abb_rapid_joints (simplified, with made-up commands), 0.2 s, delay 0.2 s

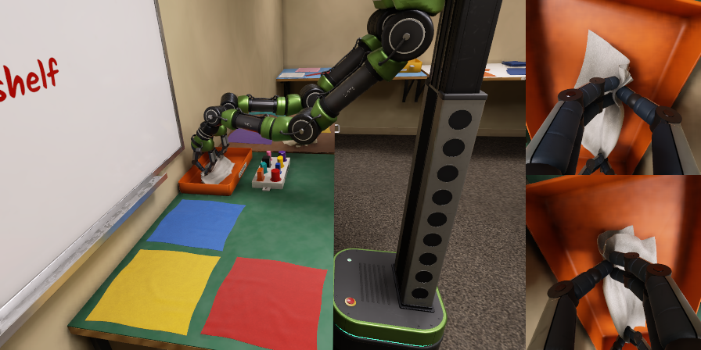R joints -15 42 55 -15 -59 -157, 755 -64 61, 0 0 -100, -100 7 0, 0, tips 0 -10 144, 12 4 146, -12 2 146. L joints -12 39 59 -13 -60 -160, 752 102 58, 0 0 -100, 100 9 0, 0, tips 0 12 144, 12 -1 146, -12 -2 146. Torso joints 599. Base. Camera 251 1170 614, 22 -86 -46, -97 -22 -6
T_ROB_R: MoveAbsJ [-15.1,41.7,54.6,-14.7,-58.5,-157.2], v10, fine, tool0;
T_ROB_R: g_MoveTo 0.0;
T_ROB_R: Set_thumb [0.0,-9.5,144.4];
T_ROB_R: Set_index [11.5,3.5,146.1];
T_ROB_R: Set_middle [-11.5,1.8,145.7];
T_ROB_L: MoveAbsJ [-11.8,39.3,58.6,-12.5,-59.7,-160.3], v10, fine, tool0;
T_ROB_L: g_MoveTo 0.0;
T_ROB_L: Set_thumb [0.0,11.8,144.4];
T_ROB_L: Set_index [11.5,-1.4,146.1];
T_ROB_L: Set_middle [-11.5,-1.8,145.7];
Set_torso [599.2];
Set_base [0.0,0.0,0.0];

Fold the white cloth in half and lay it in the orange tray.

T_ROB_R: MoveAbsJ [-14.9,43.9,48.8,-15.2,-54.9,-156.3], v150, fine, tool0;
T_ROB_R: Set_thumb [0.0,-5.8,143.2];
T_ROB_R: Set_index [11.5,-1.2,144.2];
T_ROB_R: Set_middle [-11.5,-0.7,144.4];
T_ROB_L: MoveAbsJ [-11.6,41.3,53.3,-12.9,-56.4,-159.6], v150, fine, tool0;
T_ROB_L: g_MoveTo 0.3;
T_ROB_L: Set_thumb [0.0,6.6,142.5];
T_ROB_L: Set_index [11.5,3.2,144.1];
T_ROB_L: Set_middle [-11.5,1.9,144.1];
Set_base [0.0,0.1,0.0];
